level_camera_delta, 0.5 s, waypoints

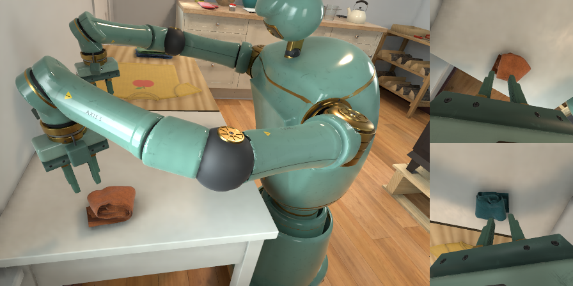R -298 400 811, 10 99 7, -83 12 -55, 30. L -213 399 432, 10 99 8, 77 -13 63, 30. Base. Camera 1280, 7 54 84, 99 -12 0

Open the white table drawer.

R502499501500500499500 L502498500500500500500 B400498500
